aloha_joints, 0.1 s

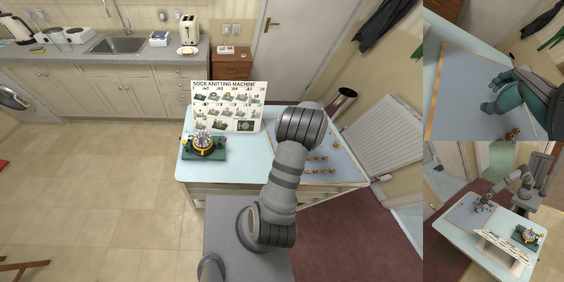R joints 5 33 -32 101 36 16 -19, 506 -272 109, 0 0 -100, 77 -63 0, 35, tips 13 15 105, 20 63 105, 6 63 105. Torso joints 537. Base. Camera 13 160 699, 58 1 -81, 2 -100 0
[0.082, 0.577, -0.564, 1.758, 0.623, 0.286, -0.333, 0.44, 0.013, 0.015, 0.105, 0.020, 0.063, 0.105, 0.006, 0.063, 0.105, 0.537, 0.000, 0.000, 0.000]

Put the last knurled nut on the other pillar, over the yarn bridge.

[0.256, 0.746, -0.569, 1.527, 0.659, 0.372, -0.303, 0.43, 0.012, 0.016, 0.105, 0.020, 0.063, 0.105, 0.006, 0.063, 0.105, 0.537, 0.000, 0.000, 0.000]
